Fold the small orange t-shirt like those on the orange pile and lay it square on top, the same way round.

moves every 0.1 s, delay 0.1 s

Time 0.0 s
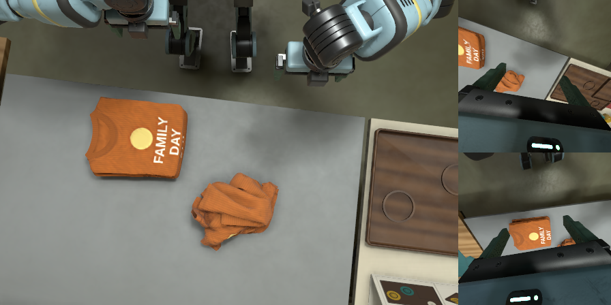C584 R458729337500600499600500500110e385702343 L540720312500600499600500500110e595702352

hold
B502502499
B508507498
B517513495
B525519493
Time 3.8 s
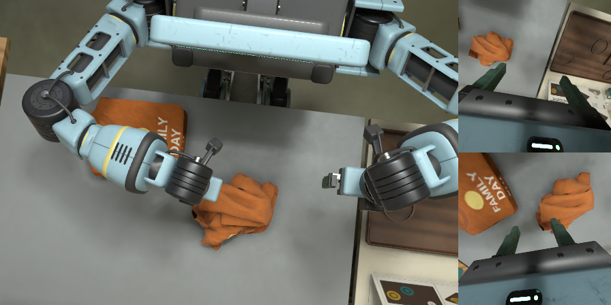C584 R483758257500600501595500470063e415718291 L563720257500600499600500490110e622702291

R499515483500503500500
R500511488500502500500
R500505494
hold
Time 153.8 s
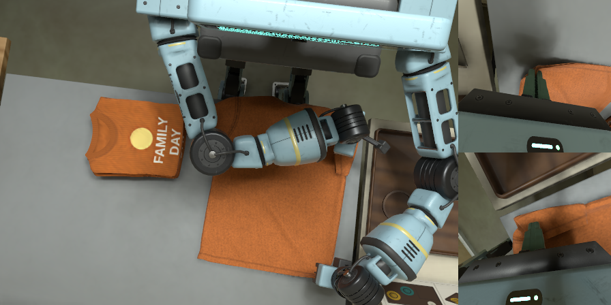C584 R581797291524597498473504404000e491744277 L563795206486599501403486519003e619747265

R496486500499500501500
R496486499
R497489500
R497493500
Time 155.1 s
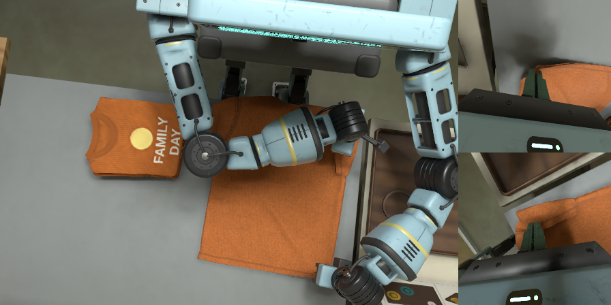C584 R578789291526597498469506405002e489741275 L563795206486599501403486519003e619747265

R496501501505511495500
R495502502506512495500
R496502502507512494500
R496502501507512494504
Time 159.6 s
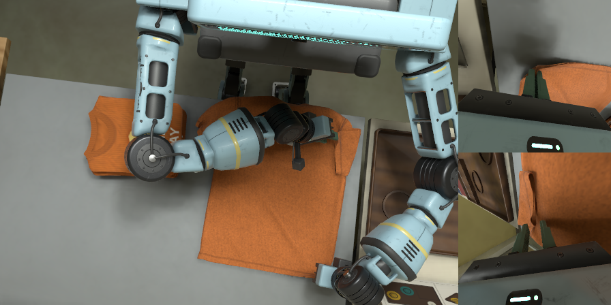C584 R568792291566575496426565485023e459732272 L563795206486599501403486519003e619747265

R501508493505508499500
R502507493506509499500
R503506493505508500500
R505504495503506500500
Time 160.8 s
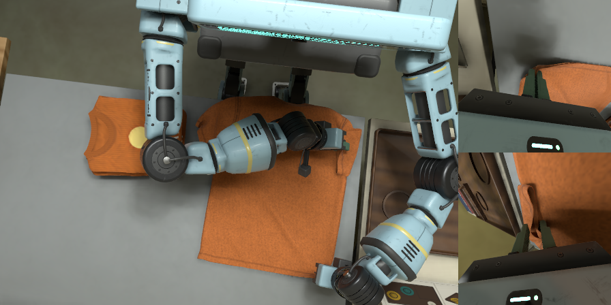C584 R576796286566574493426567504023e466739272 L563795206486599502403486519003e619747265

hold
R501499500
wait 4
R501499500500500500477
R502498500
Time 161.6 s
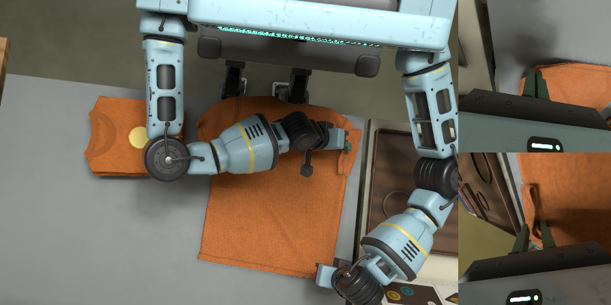C584 R577795286566574493426567504023e467739272 L563795206486599501403486519003e619747265

hold
hold
hold
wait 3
R499498500
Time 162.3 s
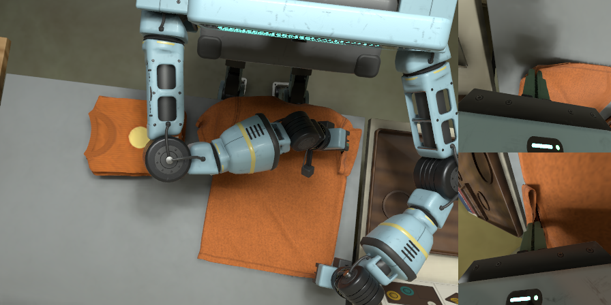C584 R578795286566574493426567504003e467739272 L563795206486599501403486519003e619747265

R497495500501500501500
R496491499501500502500
R495489499500500503500
R494487500500500504500e500480497
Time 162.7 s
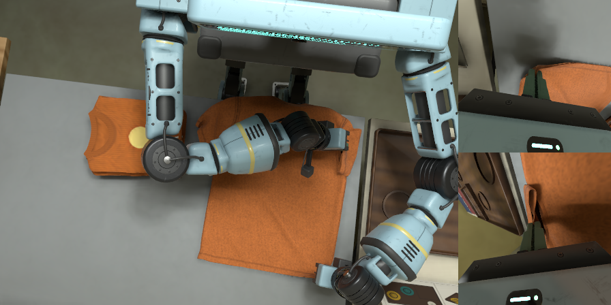C584 R576792286565576493424565505003e467737272 L563795206486599502403486519003e619747265

R493485500501500504500
R494485500501500504500
R495488500501500503500
R496491500500500503500
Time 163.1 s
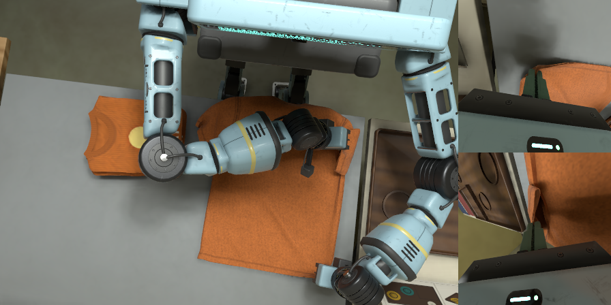C584 R574786286560580494421561505003e467729271 L563795206486599502403486519003e619747265

R497493499500500502500
hold
hold
hold
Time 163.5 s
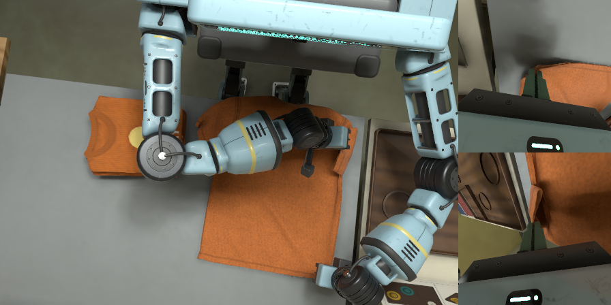C584 R573783286559581494419559505003e466726271 L563795206486599501403486519003e619747265

hold
R499495500 L498497500
R497490500500500501500 L496494500499500499500
R495484500500500503500e499482500 L492490500
R493480501501500503500e499478501 L490488500498499499500
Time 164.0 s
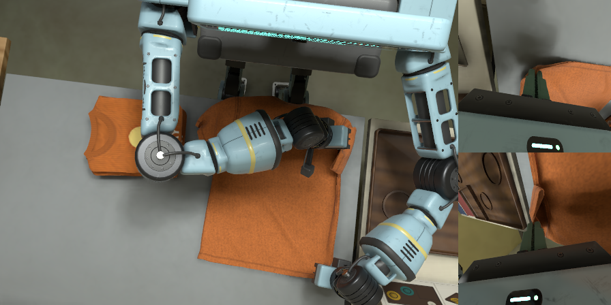C584 R572781286557582494419558505003e466724271 L562793206487599501403487519003e618747265

R490478501501499504500 L488486501498499498500
R487479501500499504500 L487487501498499498500
R486483502500500504500 L486489500498499498500
R485489502501500504500 L486492500498499498500
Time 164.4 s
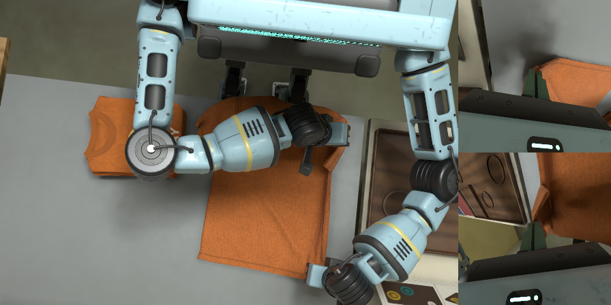C584 R567771286553585495416553505003e464715271 L557787206489599498402490518003e615744263

R484495502501500503500 L487497501498499498500
R482500503500500502500 L487499501
R479502503 L487500501500499499500
R477504504e477499503 L487501501500499498500
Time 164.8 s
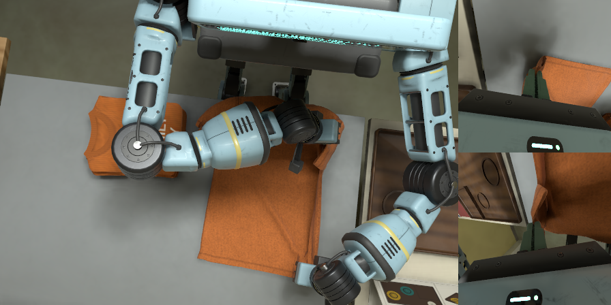C584 R560769287550587495414550505003e458712272 L551786207491600495402492517003e611743262

R476506504e476501504 L487502502
R476506504e477502505 L488502502500499499500
R478507504e477502505 L489500501499499499500
R479510504e480506505 L490505502500499498500
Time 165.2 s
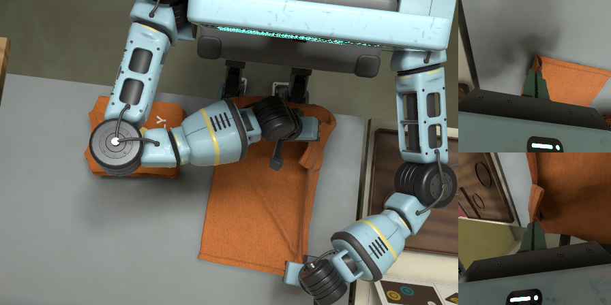C584 R549772289550586495414550505003e448712274 L545786207493600495401494516003e606742261

R481511504500500499500e478509505 L491504501500500498500
R483513503500500498500e480510506 L491505501500500498500
R484516503500500498500 L492507501500500498500
R485517503500500498500 L492506500499500498500
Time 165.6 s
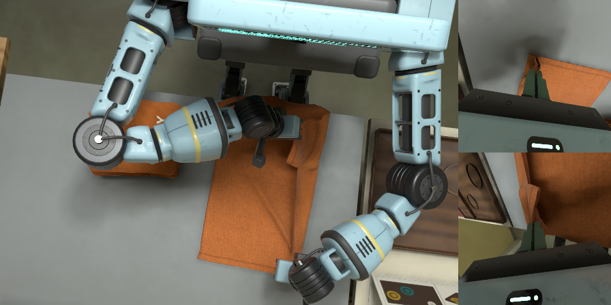C584 R541777290552585495415552505003e439716276 L541788208496600495401497516003e601743260

R485520503500500498500 L494510501
R486519502 L494507501500500498500
R488519502500500498500 L495507501
R488519502500500498500e485516509 L495507500
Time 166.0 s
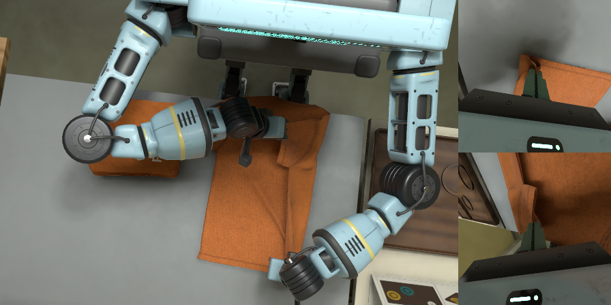C584 R535786291554584495416554505003e431724279 L538792208499600495401500516003e598744260

R490518501500500498500e487512508 L496507500
R492516501e490511506 L497506500
R494512501500500499500e492509505 L499505500
R496508501e494507504 L499503500
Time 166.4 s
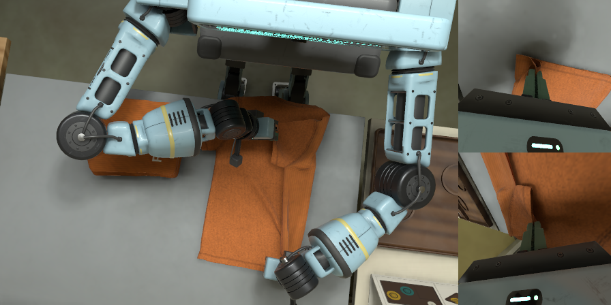C584 R530793291556582495418557505003e425730283 L537795208499600495401500516003e596745260

Re497504502
hold
hold
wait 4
R502497500499500500500 L502499500
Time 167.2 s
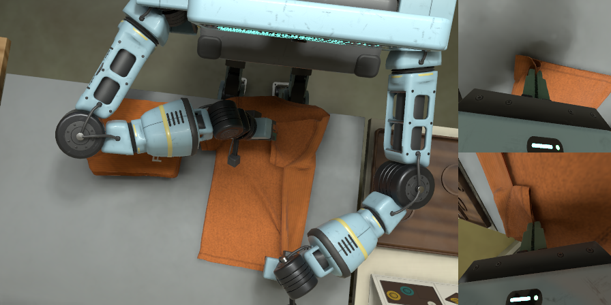C584 R530794292557582495418557505003e424732284 L537795208499600495401500516003e595745261

R504493500499499501500 L503497500
R507488499499498502500e510486492 L504495499
R510485499498497502500e514481490 L506494499
R512482500498496503500 L508492498499499500500
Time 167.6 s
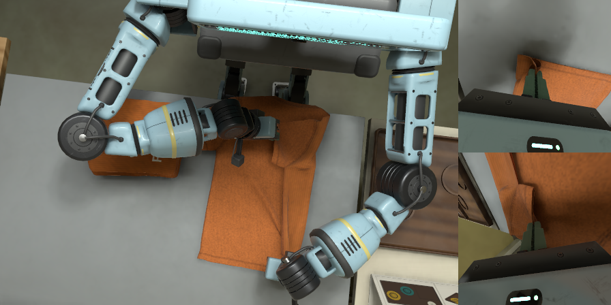C584 R532791291555583494417556502003e426729282 L538794208499600495401500516003e596745260

R514480500498496503500 L509491498
R515479499498496503500 L510492498
R516480499497496503500 L510493498
R517480499497495503500e523478492 L510494498
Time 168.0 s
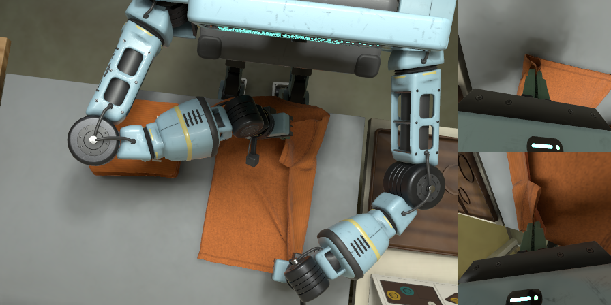C584 R538782291552585495415552495003e434721278 L542790207499600494401500515003e600743260

R519481499497494503500e524478493 L511494498
R522480500497494502500e525480494 L513494498
R524479499496493501500e527480495 L515494497
R525480499496493502500 L515495498
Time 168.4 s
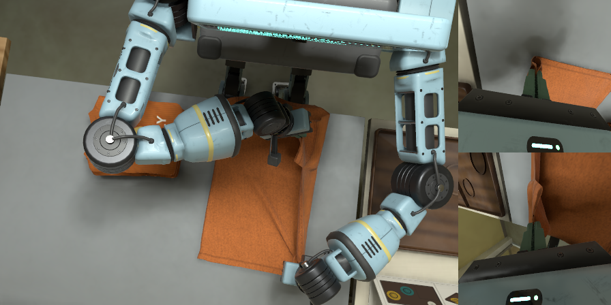C584 R547773291549587495414548486003e445711275 L548788206499600494401500515003e604742260

R523481500496493502500 L514494498
R518486500496493501500 L511496498
R510492500496493501500 L506498498
R498499502497494500500 L500500499
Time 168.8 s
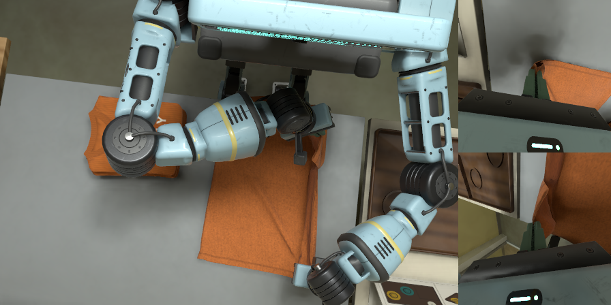C584 R556766291547588495414545474003e456705274 L553786205499600494401500515003e608741261

R488505504497495499500 L495501500
R479511505498495498500 L491503501
R474514506498495498500e472509504 L489504502
R474515506498496499500e473508504 L488505502500500499500
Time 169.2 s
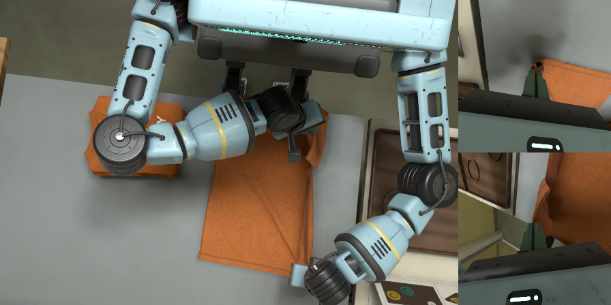C584 R550769293549587495418545465003e451706274 L551786206499600494401500515003e607741261

R476516504498497499500e476510505 L489504501e493500500
R479518503e477513505 L491506501500500498500e490502499
R481519502500500499500e478515505 L491506500500499498500
R483520502500500498500e481517506 L492507501499499498500
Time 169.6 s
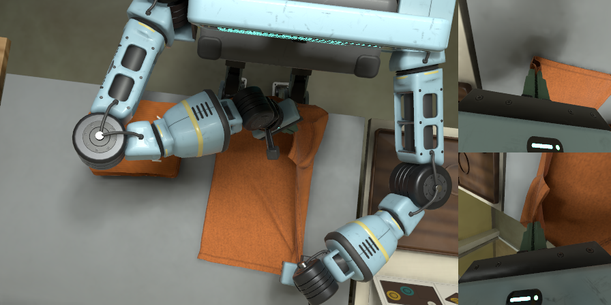C584 R540776295551586495420545461003e440711276 L546789206501600494401502515003e603742260

R485521502 L493508501499500497500
R487522501499500499500 L494509501500500497500
R488522500499500499500 L495509500500500497500
R490521500500500499500 L495508500
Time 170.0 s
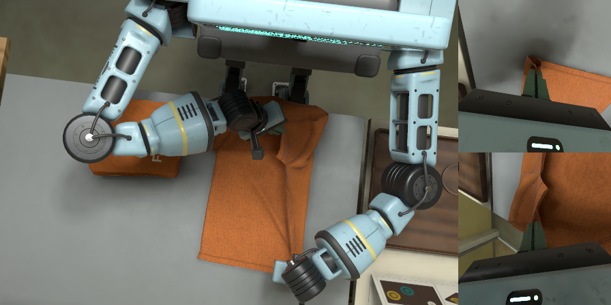C584 R533786295553585494421547461003e432719279 L543792206505600494401506515003e598743260

R492519501500500499500e490515505 L497508500499500498500
R495515500500500499500e493509503 L498507501
R497510500 L499505501500500498500
hold
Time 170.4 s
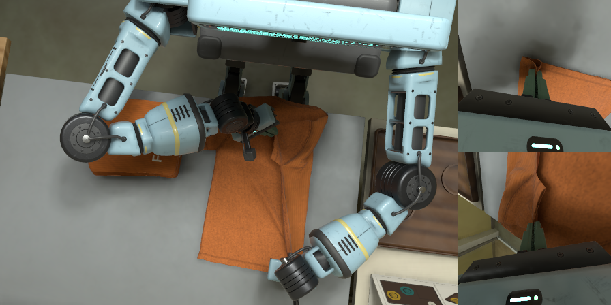C584 R530793295554584494421548461003e428726281 L542795207508599493401509515003e596744260

hold
hold
hold
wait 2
R505495500 L502498500
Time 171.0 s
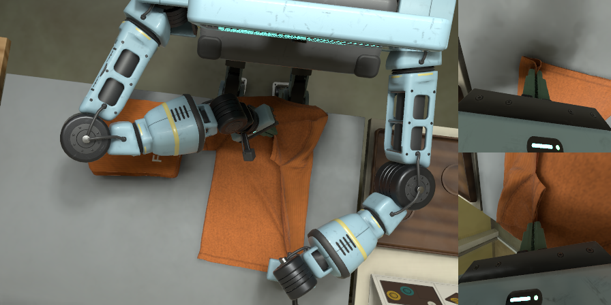C584 R530794295554584494421548461003e428727281 L542796207509599493402509515003e595744260

R510490499 L504496502501500501500
R515485499501501501500 L505494503
R517482499502502501500 L506493504501500501500
R517483499502503501500e520486491 L506492504502500500500
